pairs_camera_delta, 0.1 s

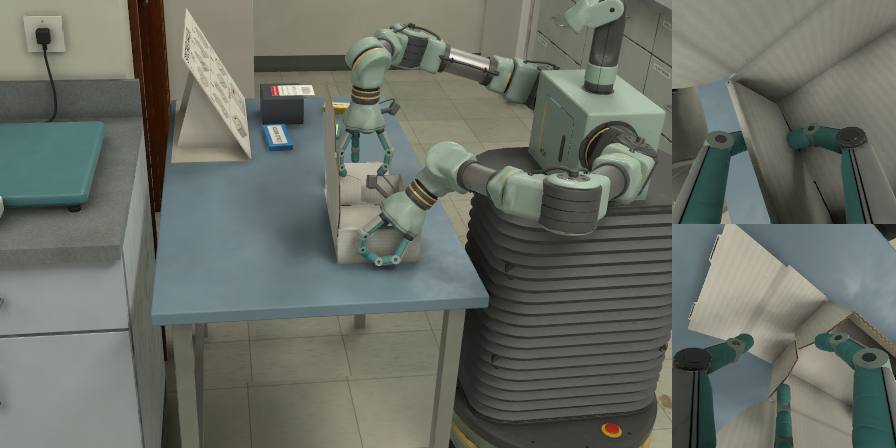R 53 -128 1841, -6 89 46, 19 46 -87, 79, tips 0 -47 146, 41 24 147, -41 23 147. L 56 61 1639, -65 71 28, -7 -42 91, 7, tips 0 12 131, 7 -10 132, -5 -9 132. Base. Camera 867, 3 -87 -49

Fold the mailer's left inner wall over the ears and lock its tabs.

R: position x=-3 y=+10 z=+6 rotation rx=+1.3 ry=-0.1 rz=+0.3 grip=+1 thumb thumb_x=+0 thumb_y=+1 thumb_z=+0 index index_x=+2 index_y=+0 index_z=+2 middle middle_x=+1 middle_y=+0 middle_z=+1 | L: position x=-1 y=+22 z=+9 rotation rx=+0.2 ry=-0.3 rz=+2.9 grip=-7 thumb thumb_x=+0 thumb_y=-3 thumb_z=-2 index index_x=-6 index_y=+9 index_z=-5 middle middle_x=+5 middle_y=+9 middle_z=-5 | base forward=+0 left=+0 turn_left=+0.0
